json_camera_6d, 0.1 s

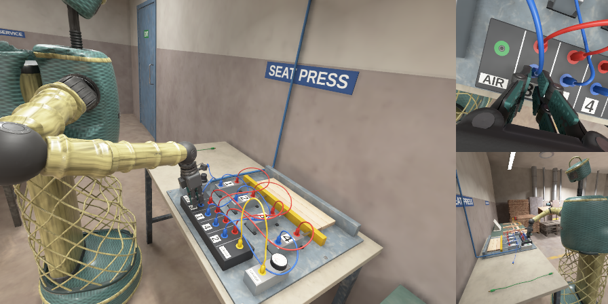R -131 200 943, 12 85 51, 52 38 -76, 14. Base. Camera 649, 12 -92 -38
{"arm": {"position": [-0.131, 0.200, 0.943], "rotation": [0.845, -0.353, 0.402, 0.522, 0.382, -0.762], "gripper": 0.014}, "base": [0.000, 0.000, 0.000]}

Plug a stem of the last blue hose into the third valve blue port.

{"arm": {"position": [-0.132, 0.203, 0.944], "rotation": [0.849, -0.346, 0.400, 0.516, 0.376, -0.770], "gripper": 0.000}, "base": [0.000, 0.000, 0.000]}
